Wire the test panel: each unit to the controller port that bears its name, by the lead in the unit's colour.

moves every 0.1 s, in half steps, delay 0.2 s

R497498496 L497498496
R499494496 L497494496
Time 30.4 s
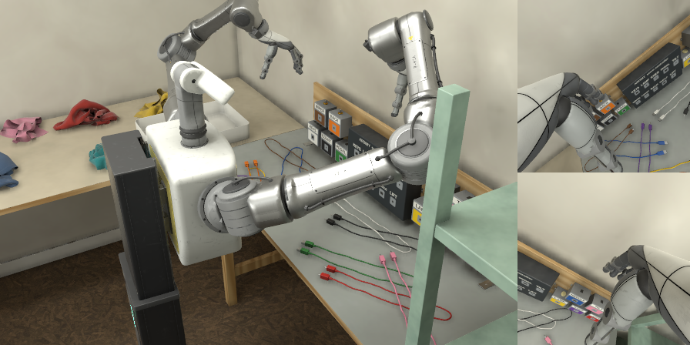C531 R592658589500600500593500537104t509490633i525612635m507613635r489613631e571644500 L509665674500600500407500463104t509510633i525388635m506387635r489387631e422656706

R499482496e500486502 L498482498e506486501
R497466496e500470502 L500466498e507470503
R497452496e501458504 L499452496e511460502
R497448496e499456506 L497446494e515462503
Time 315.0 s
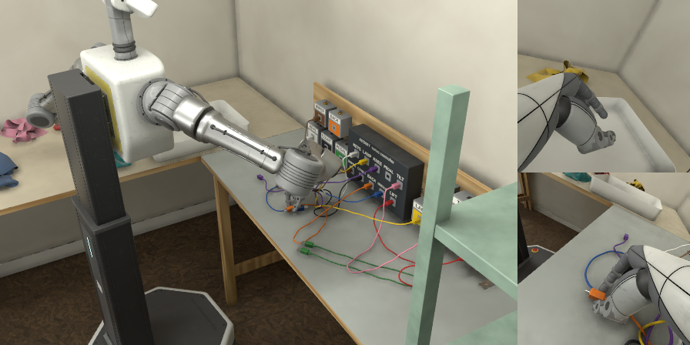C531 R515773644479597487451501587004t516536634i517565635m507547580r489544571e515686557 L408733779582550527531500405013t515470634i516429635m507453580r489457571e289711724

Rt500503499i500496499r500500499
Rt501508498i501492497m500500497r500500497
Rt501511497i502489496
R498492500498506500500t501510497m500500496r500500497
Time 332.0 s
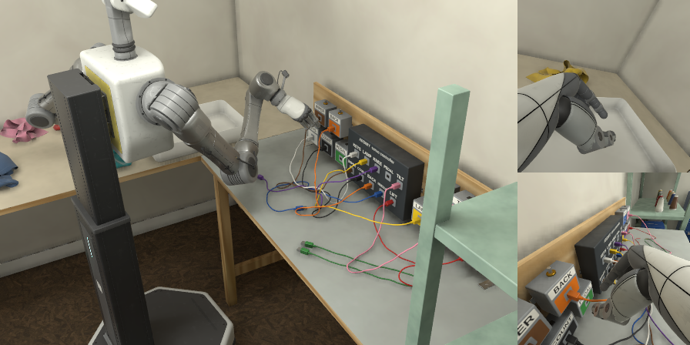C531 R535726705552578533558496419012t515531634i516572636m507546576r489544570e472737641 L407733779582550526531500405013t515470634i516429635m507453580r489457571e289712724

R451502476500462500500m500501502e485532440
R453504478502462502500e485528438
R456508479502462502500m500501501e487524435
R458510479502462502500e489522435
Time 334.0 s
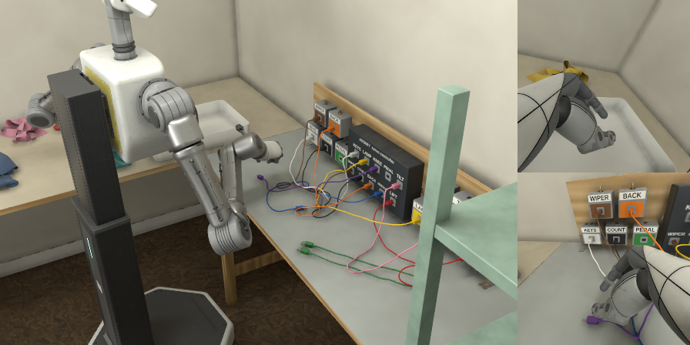C531 R491755692472577557590500544012t515531634i516571636m507547580r489543571e468742568 L408733779582550526531500405013t515470634i516429635m507453580r489457571e289712724

R497528496500490500500
hold
hold
R500498498
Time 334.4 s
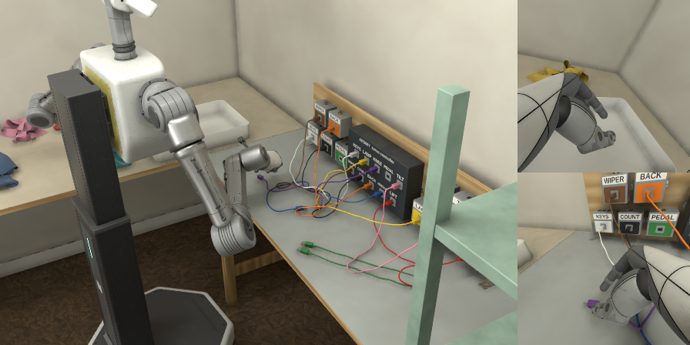C531 R490762691466577555585500552012t515531634i516571636m507547580r489543571e470740565 L408733779582550526531500405013t515470634i516429635m507453580r489457571e289712724

hold
hold
hold
R498498500
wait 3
R507516503
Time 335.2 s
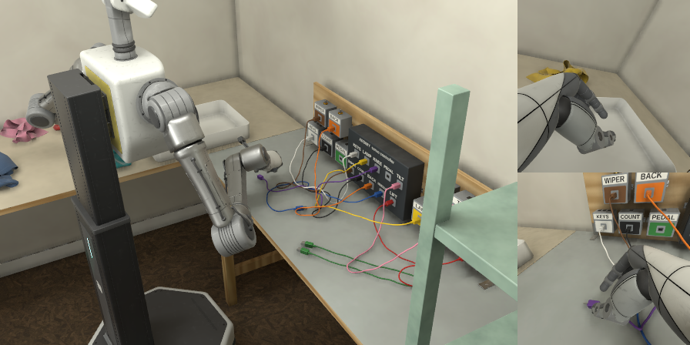C531 R490762692466577555585500552012t515531634i516571636m507547580r489543571e470741565 L408733779582550527531500405013t515470634i516429635m507453580r489457571e289712724

R512532508502498500500
R501542518
R490548522
R487542517
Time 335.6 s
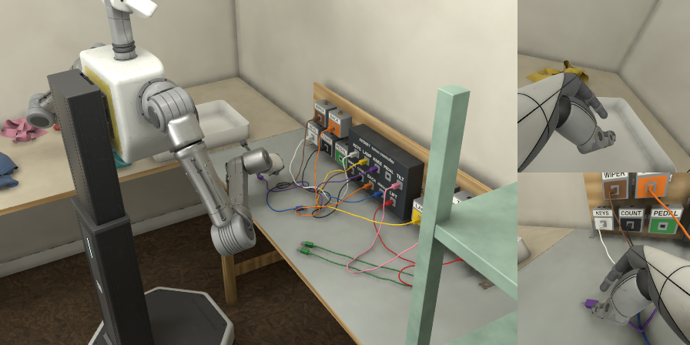C531 R491768694466576555585500553012t515531634i516571636m507547580r489543571e469742567 L408733779582550527531500405013t515470634i516429635m507453580r489457571e289712724

R491528508e492506510
R496514501e500500502
Re502500500
hold
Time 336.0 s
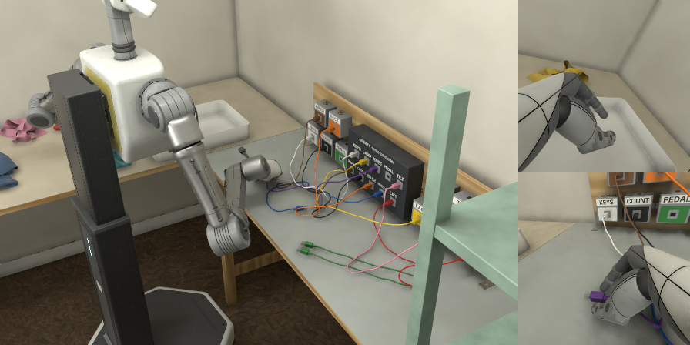C531 R489775697466576555585500553012t515531634i516571636m507547580r489543571e466744569 L407733779582550526531500405013t515470634i516429635m507453580r489457571e289712724

hold
Rt500502500i500498500
Rt501505500i501495500
Ri501495500
Rt501505500i500494500
Rt501505500i500495500
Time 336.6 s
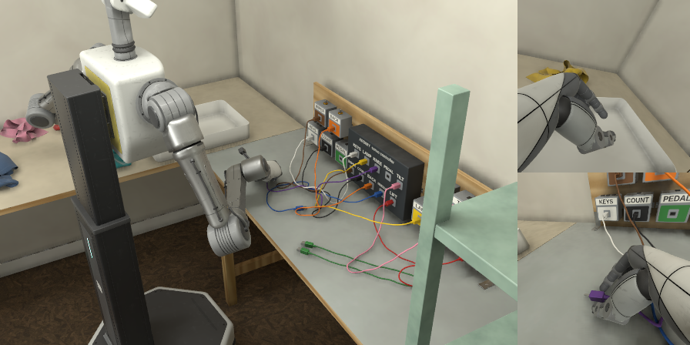C531 R489775697466576555585500553008t516533634i517568636m507547580r489543571e466744569 L407733779582550527531500405013t515470634i516429635m507453580r489457571e289712724

Rt501505500i500494500
Rt500502499i500497499
Rt502515495i503484494m500500499r500500499
Rt503529487i505471486m500500497r500500497
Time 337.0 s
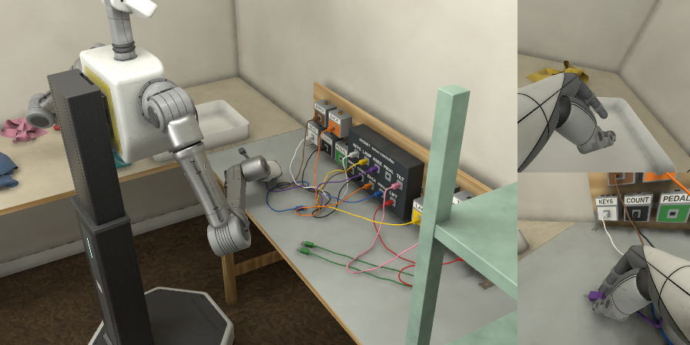C531 R489775697466576555585500553003t516536635i517564636m507547580r489543571e466744569 L407733779582550527531500405013t515470634i516429635m507453580r489457571e289712724

Rt505539481i508464480m500500496
R502496498t505537481r500500497
R508480488t504530487i505470485m500500497r500500497
R516462477t502522492i504477490m500500497r500500497
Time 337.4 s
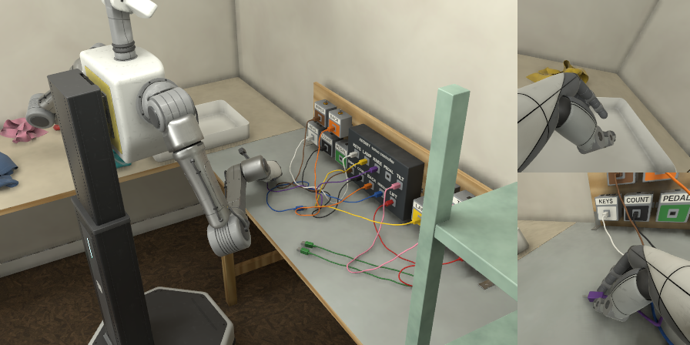C531 R489775697466576555585500553000t517538634i518562635m507547576r489543568e466744569 L407733779582550527531500405013t515470634i516429635m507453580r489457571e289712724

R528446461500506500500t501517494i503482493m500500497r500500497
R538436449500514500500t501517494m500500497r500501497
R546434437502520500500t502519493i502480492m500500497r500501497
R550434428502522502500t503524491i505477490m500500497r500501497
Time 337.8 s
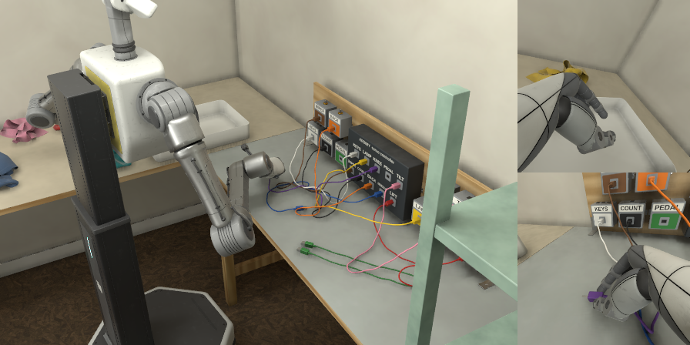C531 R494766691468576556586500550001t516538634i518562636m507547573r489544564e470740563 L408733779582550526531500405013t515470634i516429635m507453580r489457571e289712725

R554440424502524502500t503527489i504473487m500500497r500501498
R555446421502526500500t504531487i506470485m500501498e493472446
R557452421502526500500t504534484i507467482r500502499e491470447
R558458417502528500500t505537481i507464479m500501499e487470448
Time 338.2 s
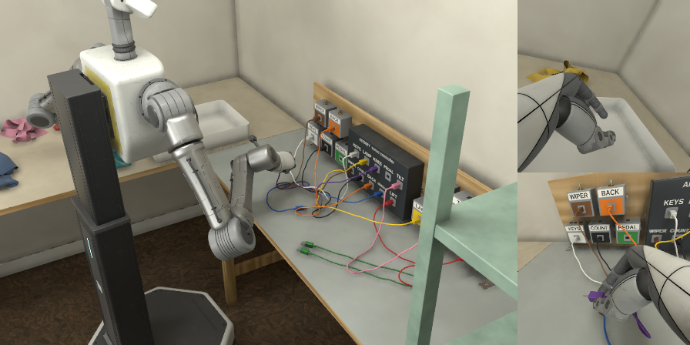C531 R506753676477575562594500535000t516538634i517562635m507547569r489545561e469734551 L408733779582550526531500405013t515470634i516429635m507453580r489457571e289712724

R560462414502528502500t505537481e483470450
R560466414502528500500t505537482e481470453
R560472414502528500500t505536482e480472457
R562476414502528500500t505536482
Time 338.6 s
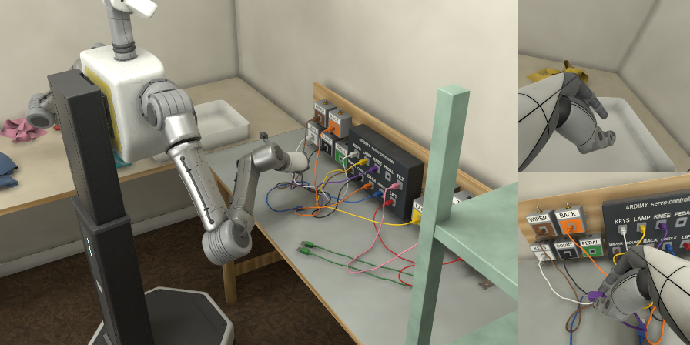C531 R519744659489574566599500516000t517539634i517562635m507548568r489547560e466727540 L408733779582550526531500405013t515470634i516429635m507453580r489457571e289712724

R564478414502528500500t505537482
R564482414502530500500t505537482
R564486414500530500500t505537482
R564490414500530498500t505536482e482486481
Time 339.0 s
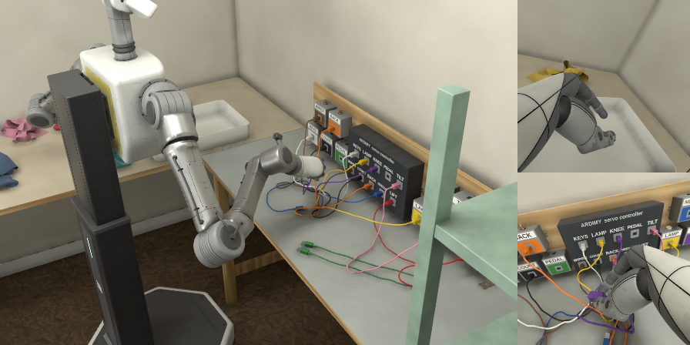C531 R533738640503573568600500496000t517539634i517562635m507548568r489547560e461722532 L408733779582550527531500405013t515470634i516429635m507453580r489457571e289712725

R566494415502530498500t505536482e483490487
R566498415502532500500t505537482e485498495
R568500415502532500500t505537482e490506502
R569504417502532498500t505537482e493512507
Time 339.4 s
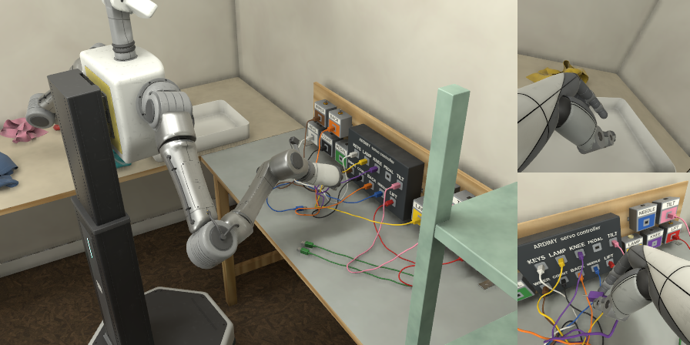C531 R548736622518572567597500474000t517539634i517562635m507548568r489547560e458720529 L408733779582550527531500405013t515470634i516429635m507453580r489457571e289711724

R569508419502532498500t505537482e498516513
R571510420502534498500t505537482e505518519
R574514422500536498500t505537482e513524526
R571516429500534498500t504533484i506467482e518526531
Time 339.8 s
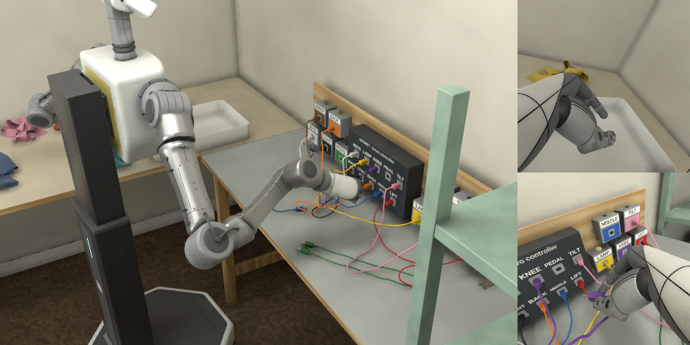C531 R564737605533571563588501453000t517538634i517562635m507548568r489547560e458722530 L408733779582550527531500405013t515470634i516429635m507453580r489457571e289712724

R557514443500528498500t504532485i506468483e515522530
R540512460500520498500t503525490i504476489m500501499r499500499e513516526
R519506478500512498500t503524491i504478490e507510515
R505500491t503527489i504474488
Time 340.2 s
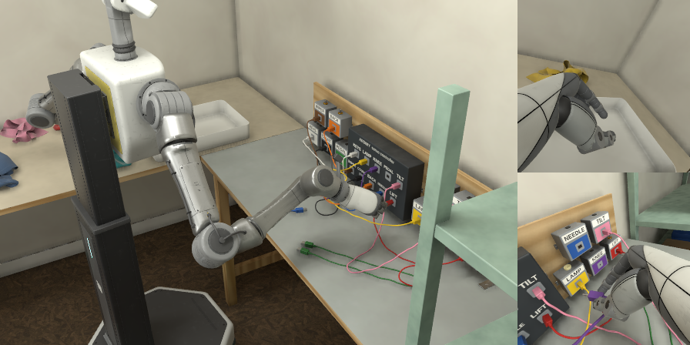C531 R578741591546570554576500435001t516538634i518561635m507549568r489547560e461726536 L408733779582550527531500405013t515470634i516429635m507453580r489457571e289712724

Rt504532486i506471486
Rt505536483i507468483m500499501r500500501
Rt505539481i507465481
Rt505539481
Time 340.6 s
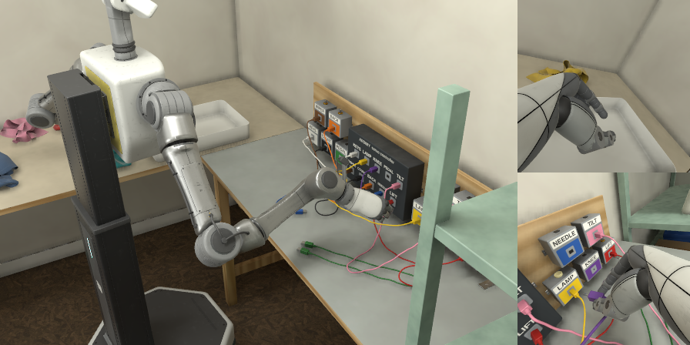C531 R580741589549570553573500432002t516537634i517561635m507549567r488547559e461727537 L408733779582550527531500405013t515470634i516429635m507453580r489457571e289712724

Rt505539481
Rt505539480
Rt506539480
Rt506539480
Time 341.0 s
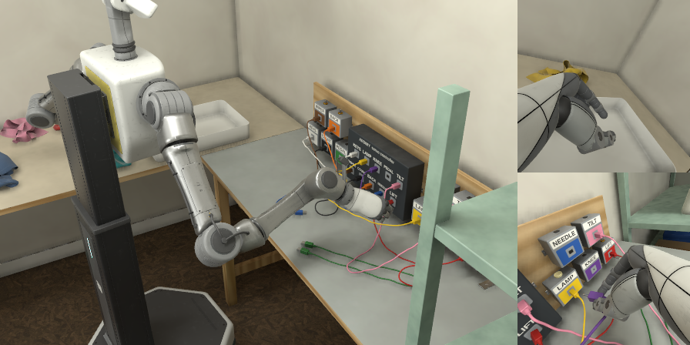C531 R580741589549570553573500432001t516537634i518560635m507548568r488547560e461727537 L408733779582550527531500405013t515470634i516429635m507453580r489457571e289712724

Rt505538481i507466480
Rt505538481
Rt505538481
Rt505538481
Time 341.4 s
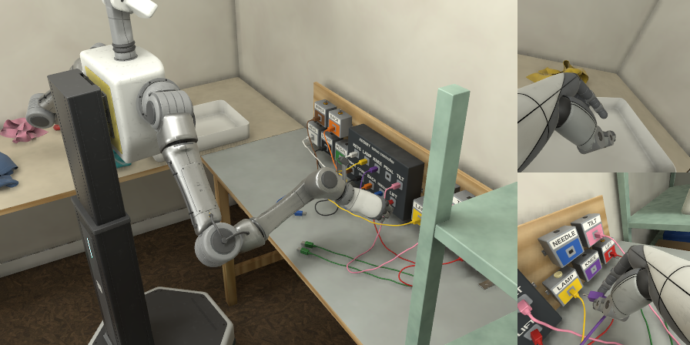C531 R580741589549570553573500432001t516537634i517561635m507548568r488547560e461727537 L408733779582550527531500405013t515470634i516429635m507453580r489457571e289712724

Rt505538481
Rt505538481i507466481
Rt506538481
Rt506538481
